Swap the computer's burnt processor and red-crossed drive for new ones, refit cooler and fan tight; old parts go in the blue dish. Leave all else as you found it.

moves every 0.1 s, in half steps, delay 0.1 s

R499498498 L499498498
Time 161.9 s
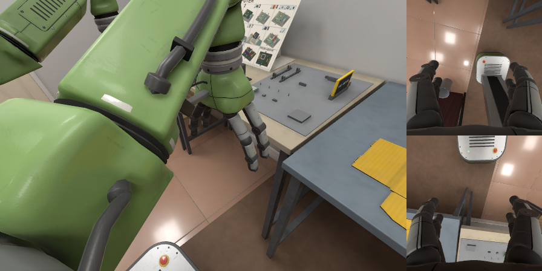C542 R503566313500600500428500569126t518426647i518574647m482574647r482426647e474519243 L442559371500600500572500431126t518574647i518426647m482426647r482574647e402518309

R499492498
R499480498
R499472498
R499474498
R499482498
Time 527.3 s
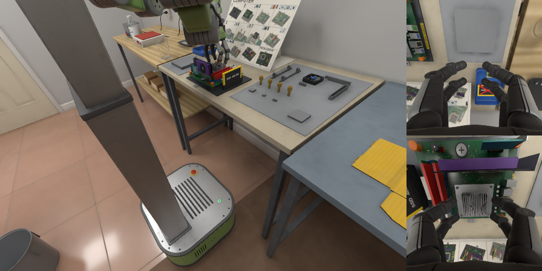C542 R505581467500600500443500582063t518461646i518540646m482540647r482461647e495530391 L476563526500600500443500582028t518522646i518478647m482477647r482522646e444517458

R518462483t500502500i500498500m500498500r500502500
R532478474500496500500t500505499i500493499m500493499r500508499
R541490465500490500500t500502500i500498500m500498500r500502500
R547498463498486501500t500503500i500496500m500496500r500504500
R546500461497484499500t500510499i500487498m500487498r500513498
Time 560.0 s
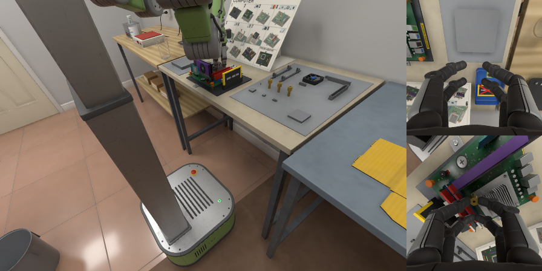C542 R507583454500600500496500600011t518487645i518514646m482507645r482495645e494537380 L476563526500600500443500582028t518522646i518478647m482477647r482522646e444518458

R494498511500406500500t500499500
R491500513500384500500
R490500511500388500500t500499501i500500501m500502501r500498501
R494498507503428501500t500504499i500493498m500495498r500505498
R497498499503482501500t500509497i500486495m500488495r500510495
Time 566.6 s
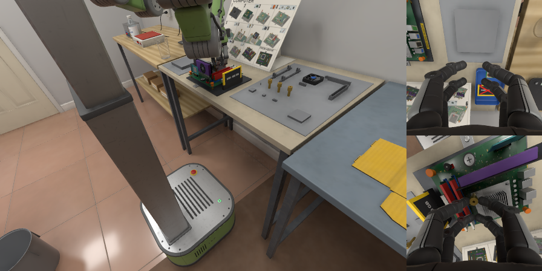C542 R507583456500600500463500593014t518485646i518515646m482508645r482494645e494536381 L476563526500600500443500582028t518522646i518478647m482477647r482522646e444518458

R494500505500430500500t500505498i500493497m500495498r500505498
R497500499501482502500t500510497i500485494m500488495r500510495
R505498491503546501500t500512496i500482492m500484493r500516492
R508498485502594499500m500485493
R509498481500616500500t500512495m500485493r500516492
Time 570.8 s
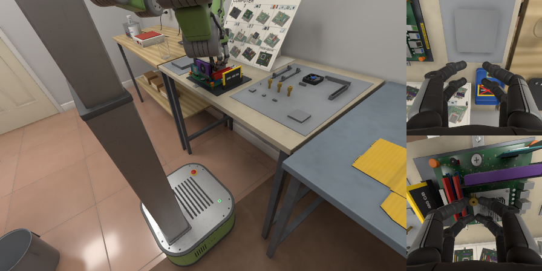C542 R506583456500600500444500583014t518484646i518514646m482508645r482494645e494536382 L476563526500600500443500582028t518522646i518478647m482477647r482522646e444518458

R497498499500482500500t500510497i500485495m500488495r500510495
R505498491500546500500t500510497i500485494m500486494r500513494
R509498487500594500500t500505499i500492497m500494498r500506498
R509500482500616500500t500504498i500493497m500496498r500505498
R507498481500612500500t500504498i500494497m500496498
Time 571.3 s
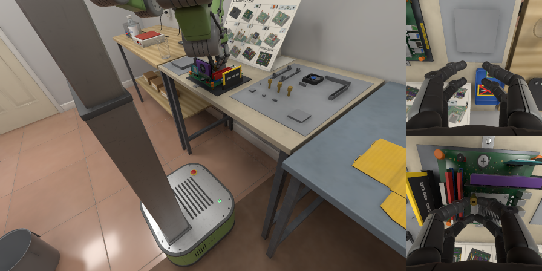C542 R506583456500600500446500584010t518486646i518512646m482506645r482495645e494536381 L476563526500600500443500582028t518522646i518478647m482477647r482522646e444518458

R502498486500570500500t500502499i500498499m500498499r500502499
R499500494500518500500t500500501i500500501m500499500r500500499
R498500505500456500500t500499500i500501500m500501500r500499500
R496498511500406500500i500499500m500500499
R491498513500382500500t500499500i500500499m500501500r500499500
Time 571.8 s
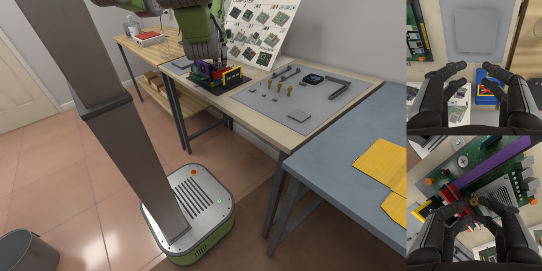C542 R507583455500600500483500598013t518485646i518514646m482508645r482493645e494537380 L476563526500600500443500582028t518522646i518478647m482477647r482522646e444518458

R490498511500388500500i500499500m500502501r500498501
R494498505500430500500t500505498i500492497m500495498r500505498
R497498499502482499500t500511496i500485494m500487495r500512495
R505500491502546499500t500513495i500481492m500484492r500516492
R508500485501594502500
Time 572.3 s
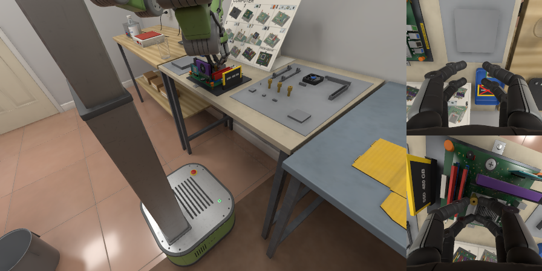C542 R506583458500600500422500562011t518486645i518513646m482507644r482494644e494535382 L476563526500600500443500582028t518522646i518478647m482477647r482522646e444518458

R509498482501616502500m500485493r500515493
R505498482500612500500t500508497i500486495m500489495r500511495
R502498486500572500500t500503499i500495498m500496498r500504498
R499498494500518500500t500499500i500501500m500501500r500499500
R498500505500454500500i500501500m500501500r500499500
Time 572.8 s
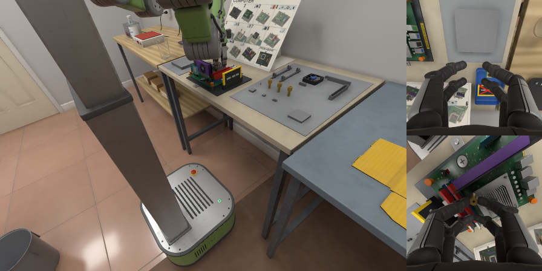C542 R507583454500600501495499600010t518487646i518513646m482506644r482495645e494537379 L476563526500600500443500582028t518522646i518478647m482477647r482522646e444518458

R495500513500406500500t500501500i500499500m500499500r500501500
R491498513500384500500t500500499i500500499m500500499r500500499
R490498511500388500500t500499500i500499500m500503501r500498501
R494498505500428500500t500505498i500492497m500495498r500505498
R498498501502482499500t500510497i500485494m500488495r500510495
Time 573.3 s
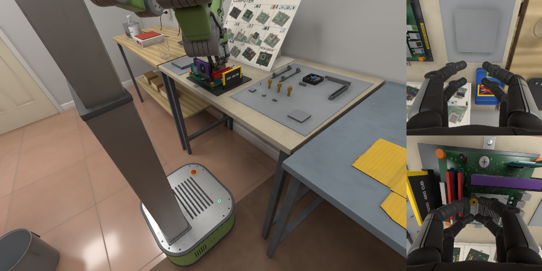C542 R506583457500600500428500570014t518485646i518515646m482508645r482493645e494535382 L476563526500600500443500582028t518522646i518478647m482477647r482522646e444518458

R505500491502546499500t500511496i500484493m500486494r500513494
R508498485500594500500t500505499i500491497m500494498r500506498
R509498481500616500500i500493497m500496498r500505498
R507500481500612500500t500504498i500493497m500496498r500505498
R503500488500572500500t500502499i500497499m500498499r500502499
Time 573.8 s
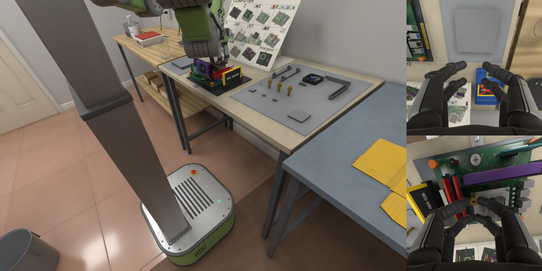C542 R507583456500600500466500594011t518486646i518513646m482506644r482494645e494536381 L476563526500600500443500582028t518522646i518478647m482477647r482522646e444518458

R499498494500518500500t500500499i500500499m500500499r500500499
R497498504500454500500t500499500i500501500m500501500r500499500
R494500511500406500500t500500499i500499500m500499500
R492500515500384500500t500499500i500499500m500500499
R491498513500388500500t500499501i500500501m500503502r500497502
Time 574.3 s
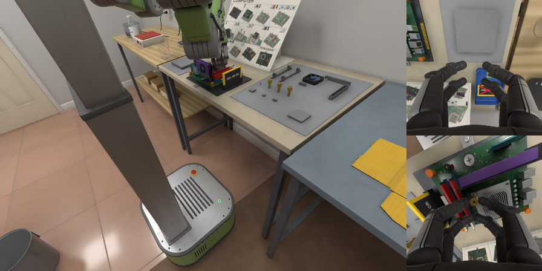C542 R507583456500600500463500593014t518485645i518515646m482508645r482493645e494536381 L476563526500600500443500582028t518522646i518478647m482477647r482522646e444518458

R494498505500428500500t500504499i500493498m500496499r500504499
Rt500510497i500486494m500489496r500511495
Rt500513495i500482491m500483492r500517491
hold
Ri500482493r500515493
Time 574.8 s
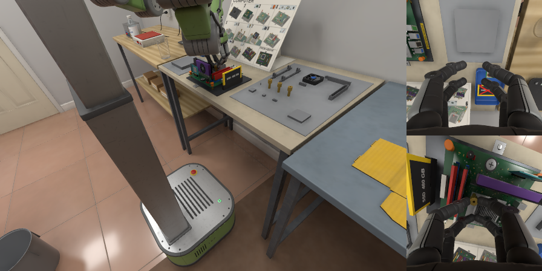C542 R506583458500600500421500561010t518487645i518513645m482506644r482495644e494535382 L476563526500600500443500582028t518522646i518478647m482477647r482522646e444518458

Ri500483493
R501498497500508500500t500510496m500487494r500514494
R505498491500548500500i500484493r500513494
R508498485500594500500t500509497i500485494m500488495r500512494
R509498481500616500500i500486494m500489495r500511495
R505498482500612500500t500506497i500490496m500492496r500508496
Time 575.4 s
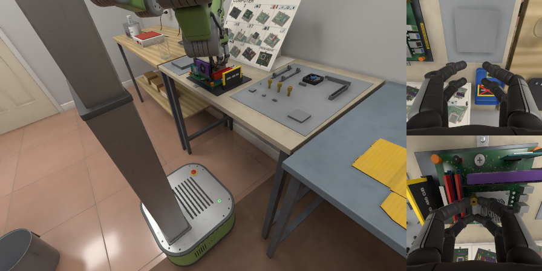C542 R507583456500600500456500590010t518487646i518513646m482506645r482495645e494536381 L476563526500600500443500582028t518522646i518478647m482477647r482522646e444518458

R502498486500572500500t500502499i500496499m500497499r500503499
R499498494500518500500t500500499i500501500m500501500r500499500
R498500505500454500500t500499500m500501500r500499500
R495500513502406499500t501500500m500499500r500501500
R491498513502384499500t500499500m500500499r500500499
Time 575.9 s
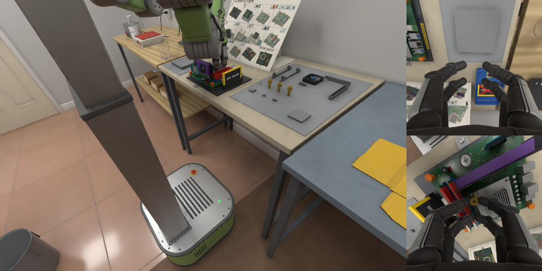C542 R507583455500600500473500596013t518485646i518514646m482508645r482493645e495537380 L476563526500600500443500582028t518522646i518478647m482477647r482522646e444518458

R490498511500388500500i500498499m500500501r500500501
R494498505500428500500t500506498i500490496m500493497r500507497
R498498501500482500500t500511496i500483493m500485493r500515493
R505500491500546500500t500512495i500482492m500484491r500517491
R508498485500594500500i500482492m500484492
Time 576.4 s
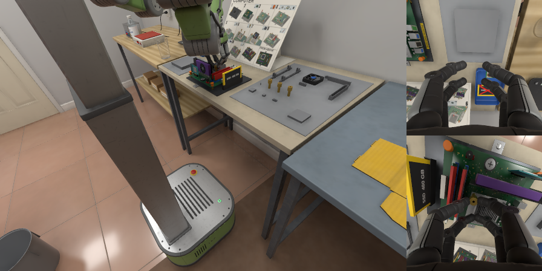C542 R506583458500600500425500566010t518486645i518512645m482506645r482495645e494535382 L476563526500600500443500582028t518522646i518478647m482477647r482522646e444518458

R509498481500616500500i500483493m500485493r500515493
R506498480500612500500t500508497i500487495m500489495r500511495
R502498486500570500500t500503499i500495498m500496498r500504498
R499500494500518500500t500499500i500500499m500501500r500499500
R498500505500454500500t500498500i500501500m500501500r500499500
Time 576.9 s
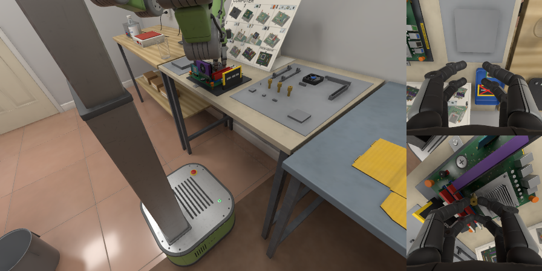C542 R507583454500600500495500600011t518486645i518513646m482506645r482494645e494537380 L476563526500600500443500582028t518522646i518478647m482477647r482522646e444518458

R494498511500406500500t500500499i500499500m500499500r500501500
R491498513500384500500t500499500i500499500m500500499r500500499
R490498511502388499500m500500501r500500501
R494498507502430499500t501505499i500491497m500493497r500507497
R497498499500482500500t501510496i500484493m500486493r500515493
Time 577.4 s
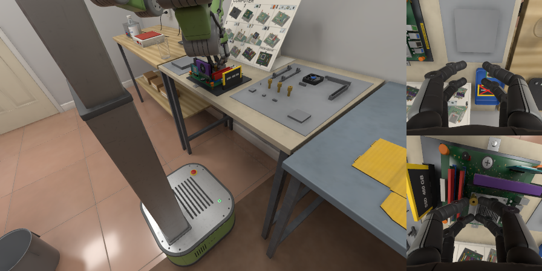C542 R506583457500600500424500565014t518484645i518514646m482508645r482493646e494535382 L476563526500600500443500582028t518522646i518478647m482477647r482522646e444518458

R505498491500544500500t500511496i500482492m500484492r500517491
R508498485500594500500t500511496m500484492
R509498481501618502500
R506498480501614502500t500508497i500487495m500488495r500512495
R502498486500570500500t500503499i500495499m500496499r500504499
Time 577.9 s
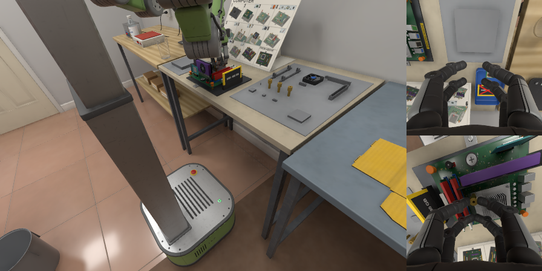C542 R507583455500600501476499597010t518487645i518512645m482506644r482495645e494536380 L476563526500600500443500582028t518522646i518478647m482477647r482522646e444518458

R500498496500518500500t500499500i500501500m500501500r500499500
R498500505500454500500t500498500
R494500511500406500500t500501499i500498499m500499499r500501499
R491498513500384500500t500501499i500499499m500499499r500501499
R490498511502388499500t500499501i500498500m500501501r500500501
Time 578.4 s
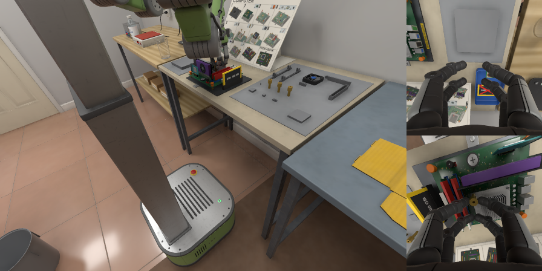C542 R506583456500600500453500588013t518485645i518514646m482508645r482493645e495536381 L476563526500600500443500582028t518522646i518478647m482477647r482522646e444518458

R494498507502428499500t500505499i500491497m500493498r500507497
R497498499500482500500t500510496i500484493m500486493r500514493
R505498491500546500500t500511495i500482492m500484492r500516491
R508498485500594500500t500511495i500482492m500484492r500516492
R509498481500616500500t500511496
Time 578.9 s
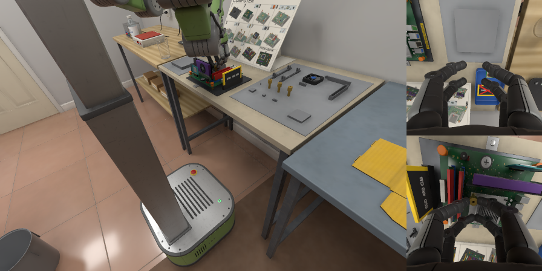C542 R506583457500600500437500578010t518486645i518512645m482506644r482495644e494535382 L476563526500600500443500582028t518522646i518478647m482477647r482522646e444518458

R506498480500612500500t500508497i500487495m500488495r500512495
R502498486500570500500t500503499i500495498m500496498r500504498
R499500494500518500500t500499500i500500499m500501500r500499500
R498500505500456500500t500498500i500501500m500501500
R495498513500406500500t500500499i500499500m500499500r500501500
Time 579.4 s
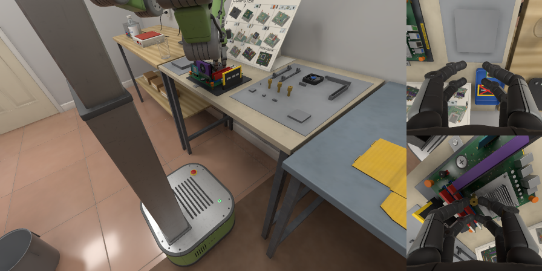C542 R507583454500600501490499600013t518486645i518514646m482507645r482493645e494537379 L476563526500600500443500582028t518522646i518478647m482477647r482522646e444518458

R493498514500384500500t500500499i500499500m500500499r500500499
R490498511500386500500t500500501m500500501r500500501
R492498506500428500500t500505499i500491496m500493497r500507497
R497498499t500510496i500484493m500486493r500514493
Rt500511495i500483492m500484491r500516491
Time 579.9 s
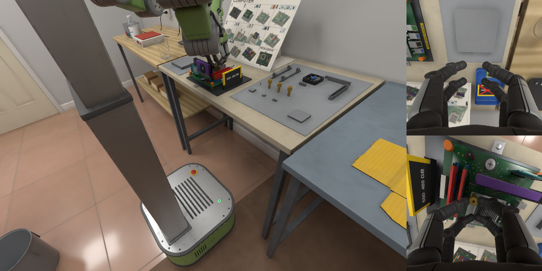C542 R505583458500600500421500561011t518486645i518513645m482507645r482494645e494535382 L476563526500600500443500582028t518522646i518478647m482477647r482522646e444518458

Rt500511496i500483493
Rm500485493r500515493
hold
R500498496500508500500
R505500491500548500500
R508500485500594500500
R509498481500616500500t501509497i500485494m500486494r500513494
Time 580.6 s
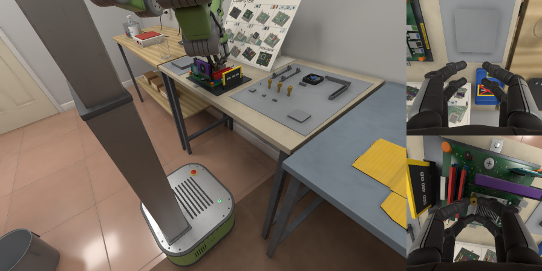C542 R506583457500600500430500571010t518487645i518512645m482506644r482495645e494535382 L476563526500600500443500582028t518522646i518478647m482477647r482522646e444518458

R506500480500612500500t501506498i500489496m500490496r500510496
R502500486500572500500t500502499i500496498m500497498r500504498
R499500494500520500500t499499500i500500499m500501500r500500499
R497500504500454500500t500499500i500501500r500499500
R495498513500404500500i500499500r500501500
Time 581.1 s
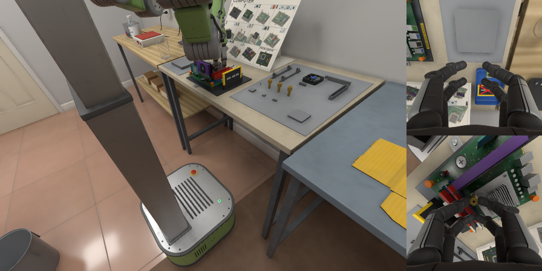C542 R507583454500600500495500600012t518486646i518514646m482507645r482494645e494537379 L476563526500600500443500582028t518522646i518478647m482477647r482522646e444518458

R492498515500382500500i500499500r500500499
R490498511502388499500r500500501
R494498505502430499500t500506498i500491497m500493497r500507497
R497498499500482500500t500511496i500484493m500486493r500515493
R505498491500546500500t500512495i500482492m500484492r500517491
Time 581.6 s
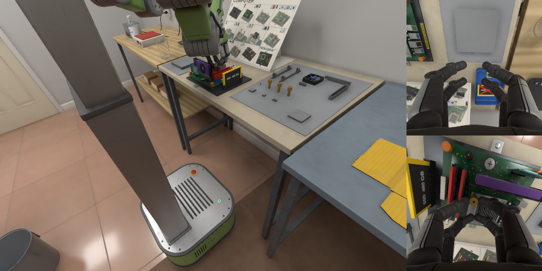C542 R506583457500600500422500562012t518486646i518514646m482507645r482494645e494535382 L476563526500600500443500582028t518522646i518478647m482477647r482522646e444518458

R509498487500594500500r500516492
R509498482500616500500i500484493m500485493r500514493
R507498481500612500500t500508497i500488495m500489495r500511495
R502498486500572500500t500503499i500496499m500496499r500504499
R499498494500518500500t500499500i500501500m500501500r500499500
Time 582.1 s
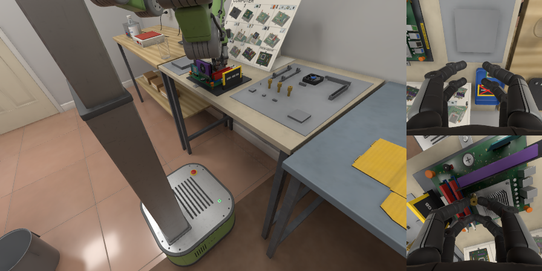C542 R507583455500600500485500599010t518487645i518513645m482506644r482495645e494537380 L476563526500600500443500582028t518522646i518478647m482477647r482522646e444518458

R498498505500454500500i500501500m500501500
R497500512500406500500t500501499i500499499m500499499r500501499
R493500514500384500500t500500499i500499499m500500499r500501499
R490498511502388499500t501498501i500501500m500503501r500498501
R492498506502430499500t501504499i500493498m500495499r500505498
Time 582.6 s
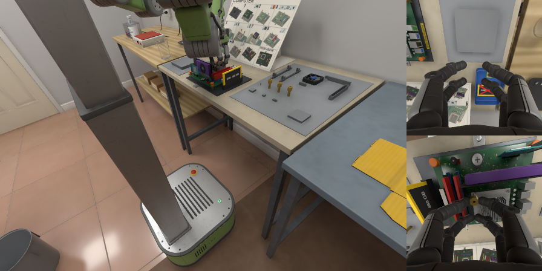C542 R507583457500600500443500582014t518485645i518515646m482508645r482493645e494536382 L476563526500600500443500582028t518522646i518478647m482477647r482522646e444518458

R496498500500474500500t500510497i500485495m500487495r500512495
Rt500513495i500481492m500483492r500517491
R500498496500506500500
R504498494500526500500m500484492r500516492
R505498491500544500500
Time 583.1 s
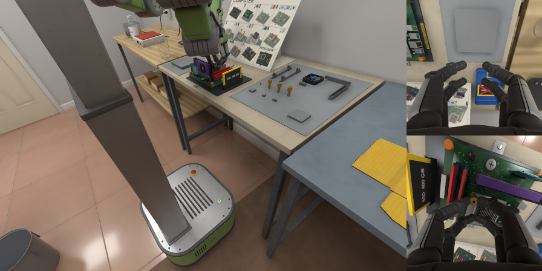C542 R506583458500600500421500562010t518487646i518513645m482506645r482495644e494535382 L476563526500600500443500582028t518522646i518478647m482477647r482522646e444518458

R505498491500556500500
R505498491500556500500
R503498492500536500500
hold
hold
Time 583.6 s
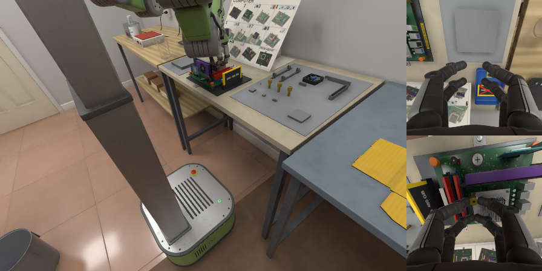C542 R507583456500600500453500588010t518487646i518513645m482506645r482495645e494536381 L476563526500600500443500582028t518522646i518478647m482477647r482522646e444518458

hold
R503498492503542501500
R505500487503578501500
R503498488500562500500
hold
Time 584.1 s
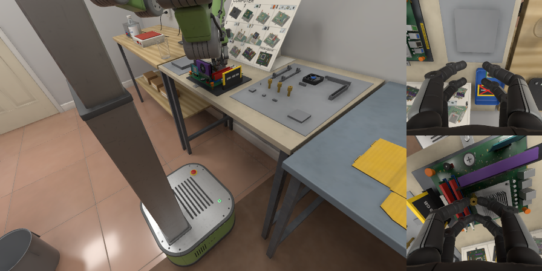C542 R507583455500600501480499598010t518487646i518512645m482506645r482495645e495537380 L476563526500600500443500582028t518522646i518478647m482477647r482522646e444518458

hold
hold
hold
Rt500506498i500491497m500492497r500508497
Rt500499500i500499500m500499500r500501500
Ri500501500m500501500r500499500
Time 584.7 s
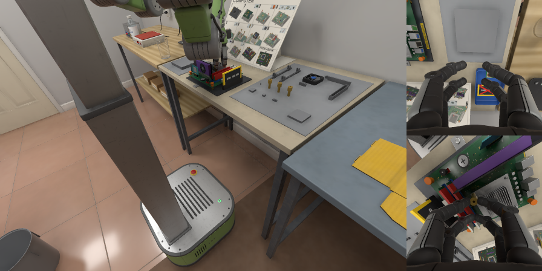C542 R507583454500600500490500599010t518487646i518513646m482506645r482495645e494537380 L476563526500600500443500582028t518522646i518478647m482477647r482522646e444518458

R501496497t500499500i500501500m500501500r500499500
R501480497t500498499i500502499m500502499r500498499
R501462497t500497499i500502499m500502499r500498499
R498458496t500497500i500503500m500504500r500496500
R499464498t500499501i500502501m500508501r500491501
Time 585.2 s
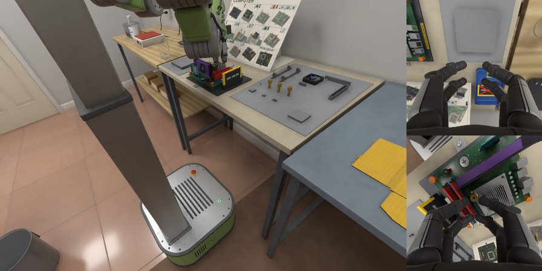C542 R508578454500600501490499599017t518483645i518516645m482509645r482492645e495536380 L476563526500600500443500582028t518522646i518478647m482477647r482522646e444518458

R503470496t501500501
R507474492t501500501i500501501m500506501r500493501
R519482484500494500500
R531490477500486500500t500499500i500501500
R550496465500472500500i500501500m500502501
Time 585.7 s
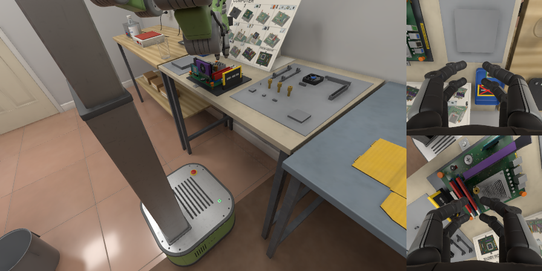C542 R510572453500600501487499599020t519482647i518518647m482517646r482482646e495534381 L476563526500600500443500582028t518522646i518478647m482477647r482522646e444518458

R565500456500460500500t500499500r500499501
R581502446500448500500
R587502441499442498500
R591502439499440498500
R593504439499438498500t500499500i500501500m500501500r500499500
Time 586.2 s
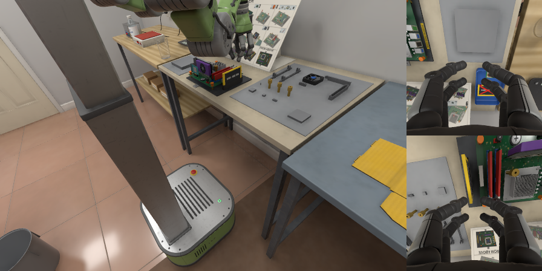C542 R530572440500600501447499585022t519481646i518519646m482519647r482481647e499533373 L476563526500600500443500582028t518522646i518478647m482477647r482522646e444518458

R589502440499440498500
R585504442499444498500
R572510451499460498500
R557518462499478498500t500501500i500499500m500498500r500502500
R540530472499490498500m500499500r500501500
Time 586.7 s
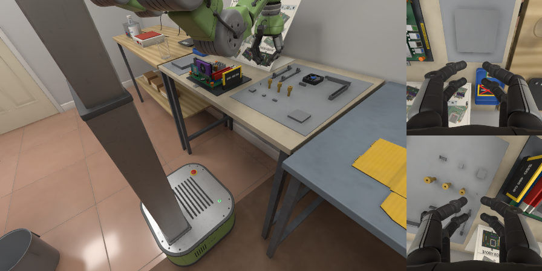C542 R552574426499600501415499552023t519480647i518520646m482520647r482480647e504532368 L476563526500600500443500582028t518522646i518478647m482477647r482522646e444518458

R526542481
R513544490
R505536496
R500520496
hold
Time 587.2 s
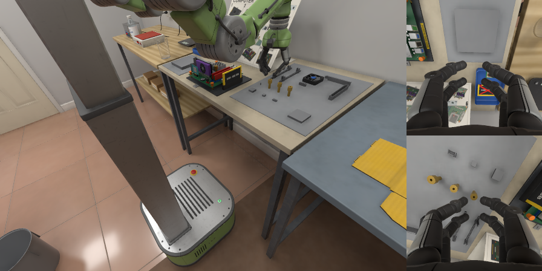C542 R557584423499600500413500550022t519481646i518519646m482519647r482481647e505534367 L476563526500600500443500582028t518522646i518478647m482477647r482522646e444518458

hold
hold
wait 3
R499512498
R499526498
R499528498
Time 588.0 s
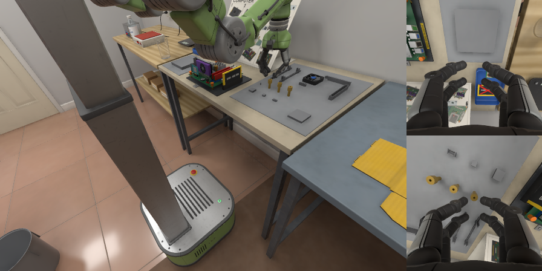C542 R557585423500600500414500550022t519481646i518519646m482519647r482481647e505535367 L476563526500600500443500582028t518522646i518478647m482477647r482522646e444518458

R499522498
R499512498
R499504498
hold
hold
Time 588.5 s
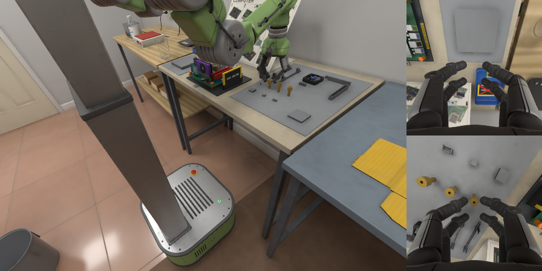C542 R557590423500600500414500550022t519481646i518519646m482519647r482481647e505536367 L476563526500600500443500582028t518522646i518478647m482477647r482522646e444518458

Rt500505500i500495500m500495500r500506500
hold
Rt500505500i500495500m500494500r500506500
Rt500501500i500498500m500497499r500503499
Rt500506497i500491496m500491496r500509496
Rt500511495i500484493m500485493r500515493
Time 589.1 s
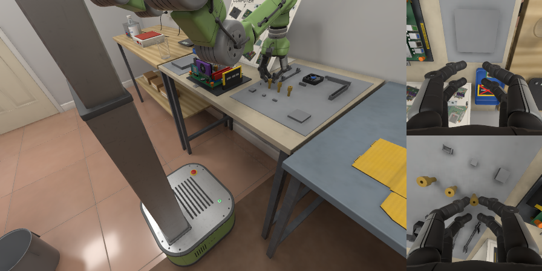C542 R557590423500600500414500550013t519486647i518515647m482512646r482488646e505536366 L476563526500600500443500582028t518522646i518478647m482477647r482522646e444518458

Rt500513494i500481491m500483492r500517492
Rm500488494r500512494
Rt500513495i500481492r500512494
hold
hold
R499486498
